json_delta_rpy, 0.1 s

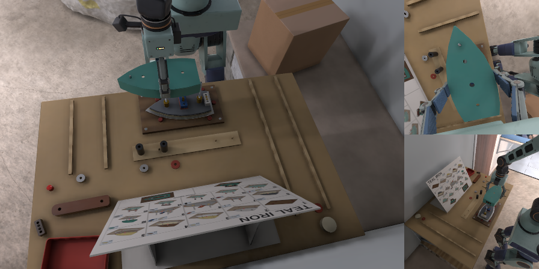R 323 -127 177, 0 1 -100, -100 1 0, 105. Base. Camera 795 -154 747, -43 16 -89, 20 98 7

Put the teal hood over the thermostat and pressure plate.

{"arm": {"position": {"x": 0.2, "y": 14.7, "z": -2.8}, "grip": 0.69}}
